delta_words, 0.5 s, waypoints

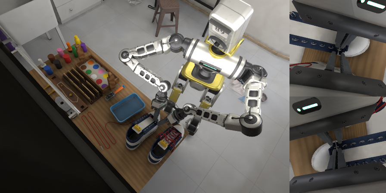R 116 1003 410, -18 77 -62, -53 -61 -59, 3. L 143 1009 382, -69 72 -12, 52 60 60, 15. Base. Camera 1859, 5 87 49, 100 -5 0

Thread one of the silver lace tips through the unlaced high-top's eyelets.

R right 0 tipaway 0 close 3 L right 0 close 15 B500500500
